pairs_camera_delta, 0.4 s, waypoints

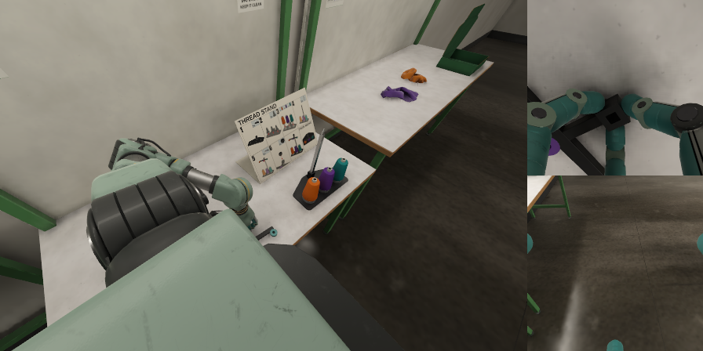R 639 261 68, 74 -22 63, 40 91 -15, 142, tips 0 -82 147, 71 41 147, -71 41 147. L -79 201 742, 0 64 77, -56 -64 53, 20, tips 0 15 146, 17 -9 146, -17 -9 146. Base. Head 50 50. Camera 712, 0 -64 -77

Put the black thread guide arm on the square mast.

R: position x=+0 y=+0 z=+0 rotation rx=-0.1 ry=+0.0 rz=+0.0 thumb thumb_x=+0 thumb_y=+0 thumb_z=+0 | L: position x=+0 y=-5 z=-5 rotation rx=-0.3 ry=+0.0 rz=+0.0 grip=-18 thumb thumb_x=+0 thumb_y=-20 thumb_z=-12 index index_x=-26 index_y=+15 index_z=-17 middle middle_x=+25 middle_y=+15 middle_z=-17 | base forward=+0 left=+0 turn_left=+0.0
